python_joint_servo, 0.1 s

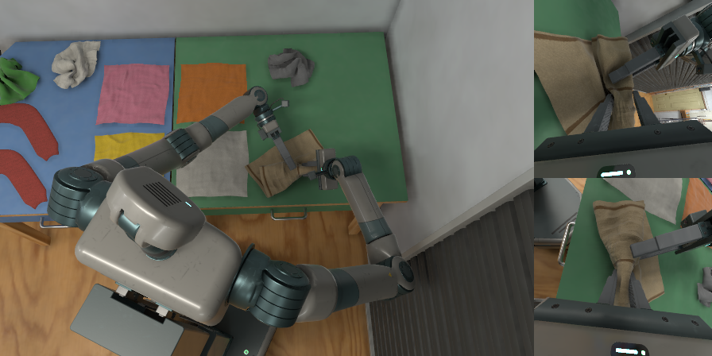R joints 31 39 -53 99 63 -63 -83, 554 -146 848, 13 48 -87, 80 47 38, 23. L joints 39 -2 -29 41 81 -96 -28, 539 -93 866, -50 -77 -40, -38 -22 90, 47. Torso joints 877. Base. Camera -28 -256 2357, 31 14 -94, 42 -91 1
right.servo_j([0.538, 0.687, -0.928, 1.735, 1.100, -1.106, -1.449])
right.gripper.move(0.023)
left.servo_j([0.678, -0.029, -0.514, 0.718, 1.421, -1.673, -0.492])
left.gripper.move(0.047)
torso.move(0.877)
base.move(0.000, 0.000, 0.000)

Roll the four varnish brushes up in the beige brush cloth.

right.servo_j([0.542, 0.683, -0.932, 1.732, 1.095, -1.113, -1.444])
right.gripper.move(0.018)
left.servo_j([0.712, -0.010, -0.503, 0.687, 1.432, -1.704, -0.507])
